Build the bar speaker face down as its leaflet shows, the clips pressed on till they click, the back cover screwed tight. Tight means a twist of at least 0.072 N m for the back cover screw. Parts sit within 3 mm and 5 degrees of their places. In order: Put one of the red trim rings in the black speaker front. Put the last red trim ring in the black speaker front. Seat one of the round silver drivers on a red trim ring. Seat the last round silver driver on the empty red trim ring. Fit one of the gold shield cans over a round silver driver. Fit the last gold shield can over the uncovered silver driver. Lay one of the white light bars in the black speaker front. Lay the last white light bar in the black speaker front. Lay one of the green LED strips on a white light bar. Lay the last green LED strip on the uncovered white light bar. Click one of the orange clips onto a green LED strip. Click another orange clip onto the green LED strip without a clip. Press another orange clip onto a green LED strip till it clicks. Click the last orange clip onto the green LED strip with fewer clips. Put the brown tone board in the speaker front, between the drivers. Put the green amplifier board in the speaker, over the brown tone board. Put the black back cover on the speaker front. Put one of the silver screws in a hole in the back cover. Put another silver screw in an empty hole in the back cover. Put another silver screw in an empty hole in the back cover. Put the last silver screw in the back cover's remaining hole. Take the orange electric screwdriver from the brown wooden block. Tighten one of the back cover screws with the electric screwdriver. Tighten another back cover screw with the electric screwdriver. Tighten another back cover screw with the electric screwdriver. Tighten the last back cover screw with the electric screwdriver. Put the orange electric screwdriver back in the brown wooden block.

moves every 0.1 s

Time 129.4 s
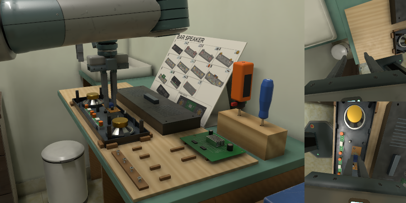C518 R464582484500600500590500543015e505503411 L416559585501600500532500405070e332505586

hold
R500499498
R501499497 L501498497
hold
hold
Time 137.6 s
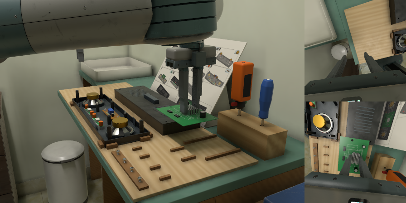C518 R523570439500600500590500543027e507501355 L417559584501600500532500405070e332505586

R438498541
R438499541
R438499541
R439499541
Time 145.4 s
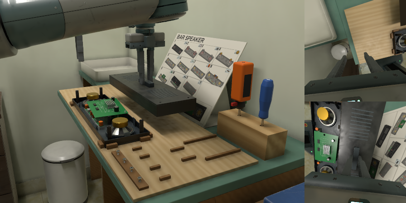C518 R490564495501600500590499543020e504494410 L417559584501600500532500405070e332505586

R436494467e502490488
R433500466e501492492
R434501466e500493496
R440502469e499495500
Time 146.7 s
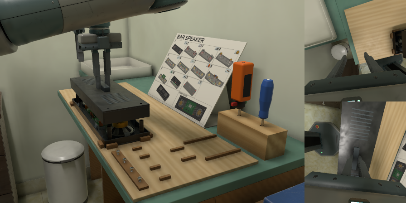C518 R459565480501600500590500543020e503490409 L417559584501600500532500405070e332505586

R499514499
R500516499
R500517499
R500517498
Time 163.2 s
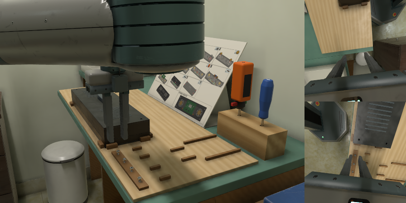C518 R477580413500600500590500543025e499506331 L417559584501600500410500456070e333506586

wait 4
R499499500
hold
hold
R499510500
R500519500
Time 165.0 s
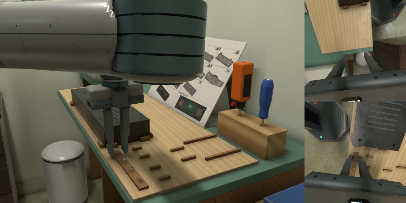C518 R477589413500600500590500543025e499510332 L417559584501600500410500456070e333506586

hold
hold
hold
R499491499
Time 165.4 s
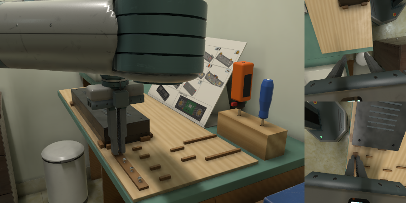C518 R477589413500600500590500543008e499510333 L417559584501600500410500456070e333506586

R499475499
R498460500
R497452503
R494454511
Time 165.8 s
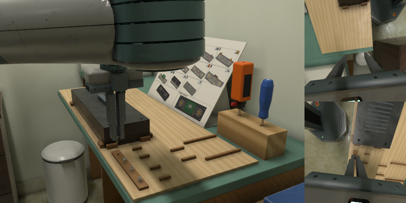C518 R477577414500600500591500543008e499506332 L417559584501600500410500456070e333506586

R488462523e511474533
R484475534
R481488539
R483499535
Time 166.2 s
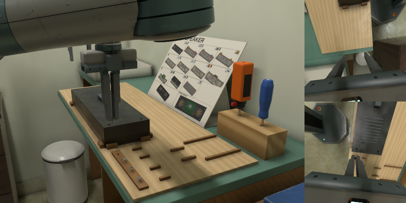C518 R472570424500600499590500543008e503498344 L417559584500600500410500456070e333506586

R486507526
R491509516
R495507508
hold
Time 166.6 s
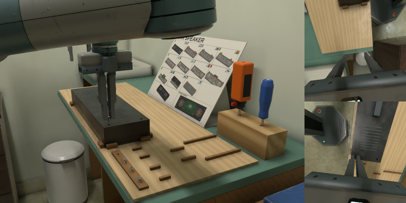C518 R470572430500600499590500543008e506499354 L417559584501600500410500456070e332506586

hold
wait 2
R500502499
R500504499
R500506499
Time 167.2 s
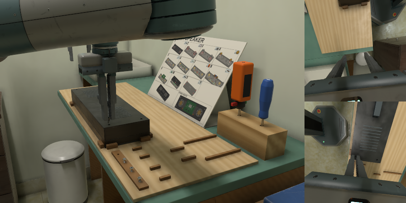C518 R470573430500600500590500543008e506499354 L417559584501600500410500456070e332506586

R500507499
R500508499
R499509499
hold
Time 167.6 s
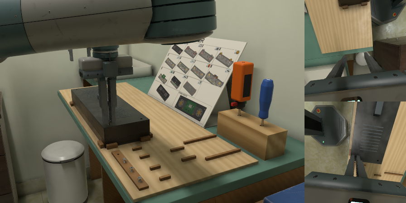C518 R470576430500600499590500543008e506501354 L417559584501600500410500456070e332506586

hold
hold
R499501500501499500500
hold
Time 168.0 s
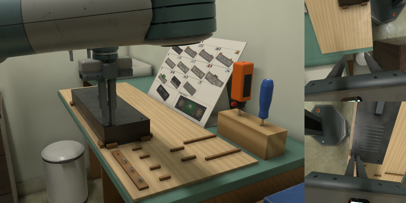C518 R470576430500600500590500543008e507502354 L417559584501600500410500456070e332506586

hold
R499501500500500500510
R499501500500500500505
hold
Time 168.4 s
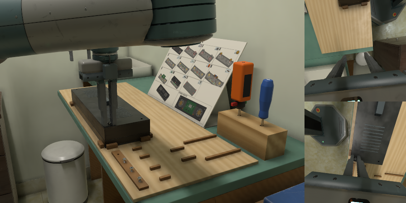C518 R470577430500600500590500543013e507502354 L417559584501600500410500456070e332506586

R500499499
hold
hold
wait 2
R499485499
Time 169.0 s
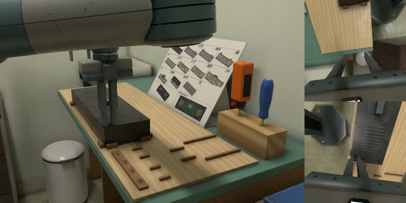C518 R470577430500600500590500543013e507502354 L417559584501600500410500456070e332506586

R501473496e497483492
R508473480e491486471
R517483461e484498446
R524494445e476510428
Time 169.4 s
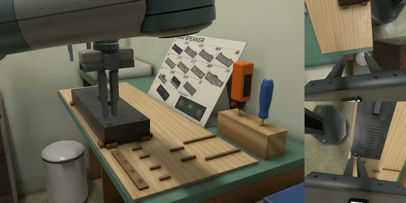C518 R473569424500600500590500543013e502499341 L417559584501600500410500456070e332506586

R526501438500500500510e469515422
R524512442e468519430
R520523452e471520443
R513529468
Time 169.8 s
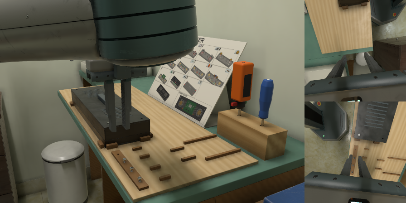C518 R480572408500600501590500543023e494504324 L417559584501600500410501456070e332506586

R508528482
R503520492
hold
hold
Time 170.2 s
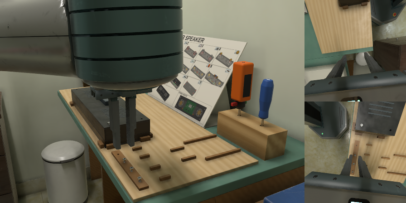C518 R482580403500600500590500543023e491508319 L417559584501600500410500456070e333507586

hold
hold
R499510499
R500519499
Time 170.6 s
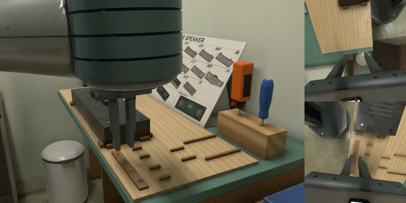C518 R482581403500600500590500543023e491508319 L417559584501600500410500456070e333507586

R500525499
R500522500
R499516500
hold
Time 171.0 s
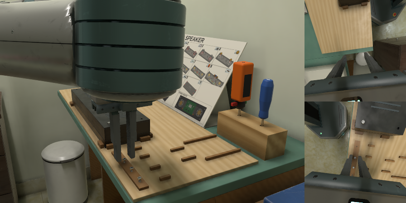C518 R482588403500600500590500543023e492511319 L417559584501600500410500456070e333507586

R499503499500500500500
hold
hold
R499500500500500500477
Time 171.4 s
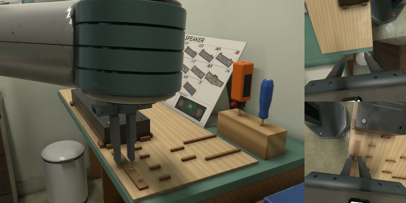C518 R482589403500600500590500543023e492511319 L417559584501600500410500456070e333507586

hold
hold
hold
R500497500
R500483500
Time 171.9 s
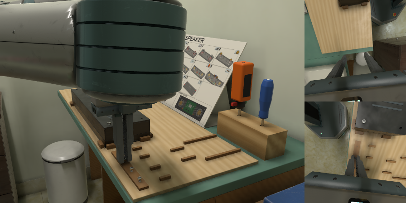C518 R482589403500600500590500543008e492511320 L417559584501600500410500456070e333507586

R500467500
R501452504
R502446511e506475511
R506455528
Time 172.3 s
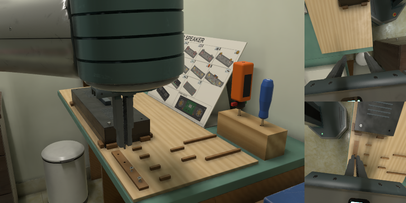C518 R482577404500600500590500543008e492507320 L417559584501600500410500456070e333507586

R510469545
R514484559
R516493566
R515498566
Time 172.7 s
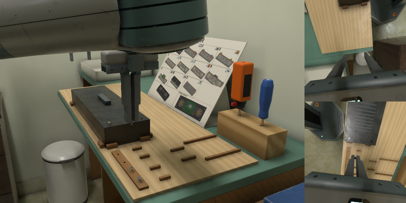C518 R487569423500600499590501543008e503500343 L417559584500600500410500456070e333506586

R514501562e520494564
R511507550e514497551
R508511536e510503536
R504510520e505503521
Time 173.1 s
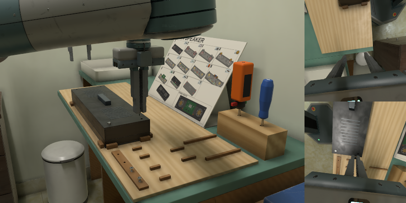C518 R491571438500600499590501543008e506499355 L417559584501600500410500457070e332506586

Re503505509
hold
R500500500
hold
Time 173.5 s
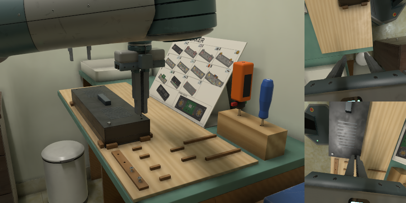C518 R491572440500600500590500543008e507500357 L417559584501600500410500456070e332506586

hold
R500501499
R500503499
R500506500
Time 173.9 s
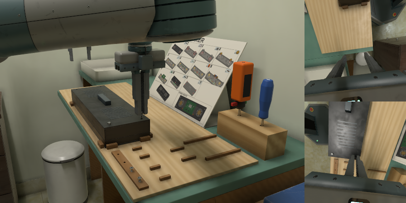C518 R491573440500600500590500543008e507501357 L417559584501600500410500456070e332506586

R500507500
R500508499
R500508499
hold
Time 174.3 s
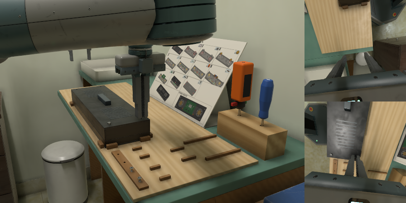C518 R491575440500600499590500543008e507502357 L417559584501600500410500456070e332506586

hold
hold
hold
R499500500501500500510
R499500500501500500505
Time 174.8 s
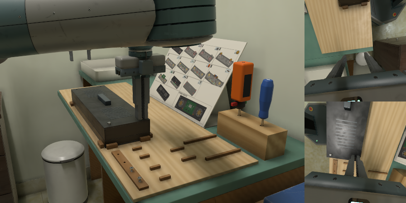C518 R491576440500600500590500543016e507502357 L417559584501600500410500456070e332506586

hold
hold
hold
hold
R500485499
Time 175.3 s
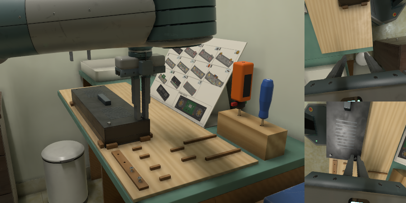C518 R491576440500600500590500543013e507503357 L417559584501600500410500456070e332506586

R500473495
R498473479e493485480
R495483459e489494460
R494493444e484502445
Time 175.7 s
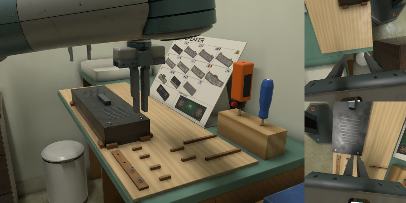C518 R491569433500600500590500543013e505499351 L417559584501600500410500456070e332506586

R493498436500501500510e479507438
R493501434e475510435
R493501434e470510434
R493501434
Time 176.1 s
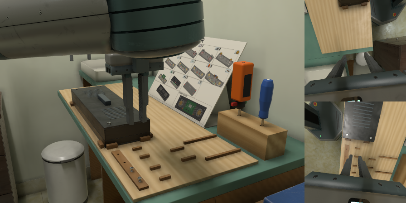C518 R489570410500600501591499542023e495502325 L417559584501600500410500456070e332506586

R493504435
R493513443
R494523454
R496528470
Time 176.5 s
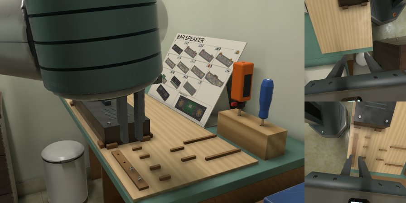C518 R487575395500600501591499542023e484508309 L417559584501600500410501456070e333506586

R498527484
R498519493
hold
R499503499
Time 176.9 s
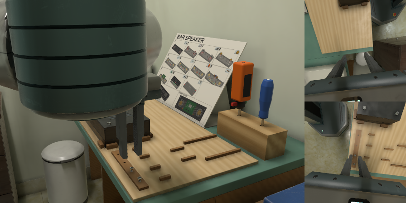C518 R487580393500600500591500542023e483510308 L417559584501600500410500456070e333506586

hold
hold
R500510499
R500519499499500500500
R500524499
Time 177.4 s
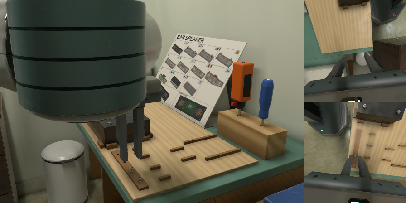C518 R487583393500600500591500542023e483511308 L417559584501600500410500456070e333506586

R500522499
R499516499
R499509500
hold
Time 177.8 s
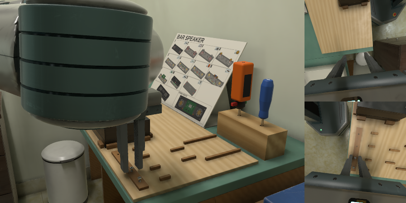C518 R487589393500600499591500542023e484512309 L417559584501600500410500456070e333506586

hold
hold
hold
R499499499500500500477
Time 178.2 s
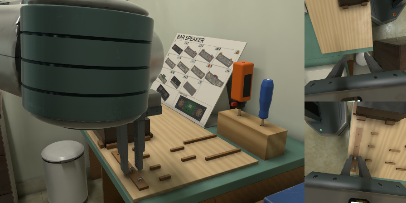C518 R487589393500600499591500542017e484512309 L417559584501600500410500456070e333506586

hold
hold
hold
R499491500
R500475500
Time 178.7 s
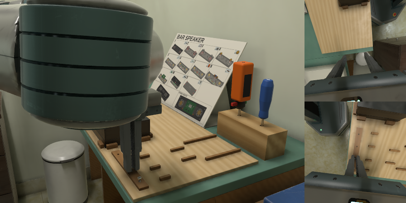C518 R487588393500600499591500542008e484512309 L417559584501600500410500456070e333506586

R500457500
R499444500e500482501
R494443510
R487451525
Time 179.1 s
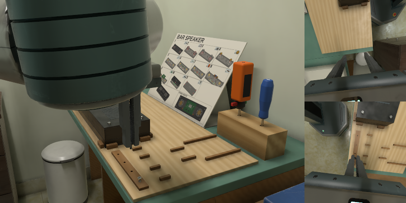C518 R486570396500600500591500542008e485506311 L417559584501600500410500456070e333506586

R479465542
R473480555e541476564
R468491563e542475575
R466496566
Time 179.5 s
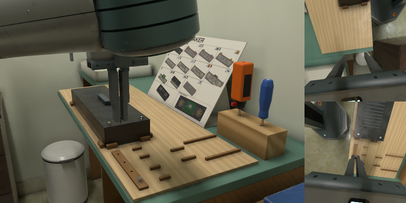C518 R479565412500600499591500542008e495500326 L417559584500600500410500456070e333506586

R465498567
R465499567
R465500567e522486591
R466500568e515487592
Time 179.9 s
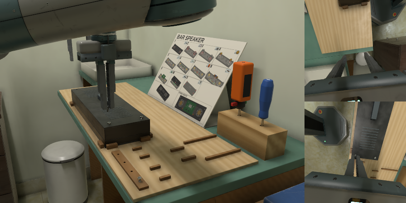C518 R468565433500600498591500542008e506494355 L417559584500600500410500456070e333506586

R466500568e508487592
R466499568
R466499567
R466499567
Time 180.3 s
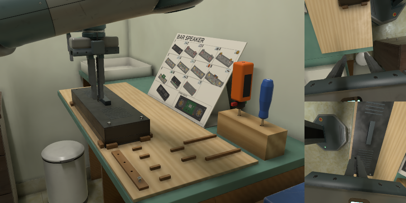C518 R458565455500600498591501542008e507490384 L417559584501600500410500456070e332506586

R466500567e487497581
R466500567e482497579
R466500567e478499576
R466499567e475499572
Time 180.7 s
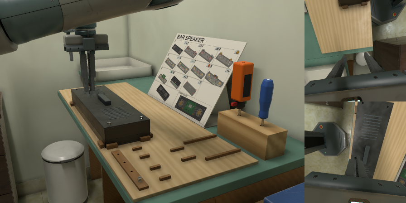C518 R447565476500600498591501542008e503489410 L417559584501600500410500456070e332506586

R466499567e471502570
R467499568e468501566
R467499567
R467499567
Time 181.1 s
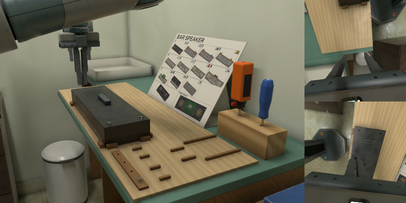C518 R437565498500600498591501542008e493489432 L417559584501600500410500456070e332506586

R468502565
R470506561
R476513550
R485521533
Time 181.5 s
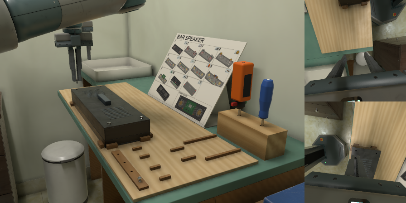C518 R428568517500600498591501542008e480491450 L417559584501600500410500456070e333506586

R493521517
R498515506
hold
hold
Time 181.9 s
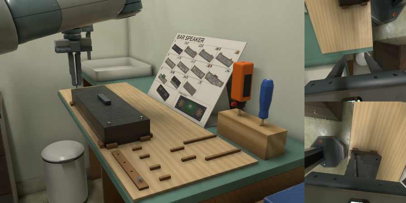C518 R427573520500600499591500542008e478495454 L417559584501600500410500457070e333506586

hold
R500499499
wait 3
R501498498
hold
hold
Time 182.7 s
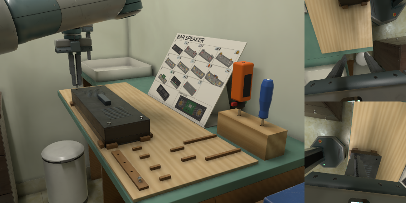C518 R427572520500600499591500542008e478495453 L417559584501600500410500456070e333506586

R500499498
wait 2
R499501498501499500500
R498503498
R499506498
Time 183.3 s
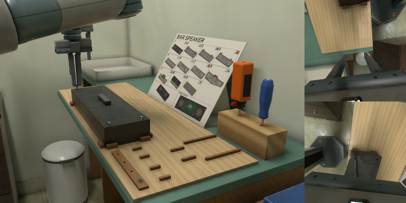C518 R427573520500600500590500543008e478495453 L417559584501600500410500456070e333506586

R499507498
R499508499
R499508499
R499506499
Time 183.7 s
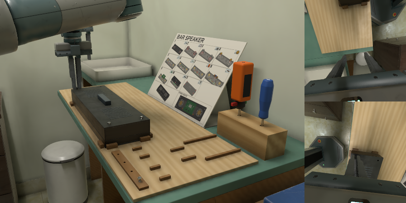C518 R427576520500600500590500543008e478497454 L417559584501600500410500456070e333506586

hold
hold
R500500498500500500510
R500500499500500500505
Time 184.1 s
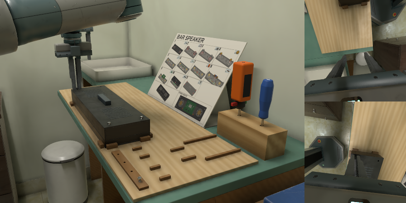C518 R427576520500600500590500543013e478497454 L417559584501600500410500456070e333506586

hold
hold
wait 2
R500483498
R501469495
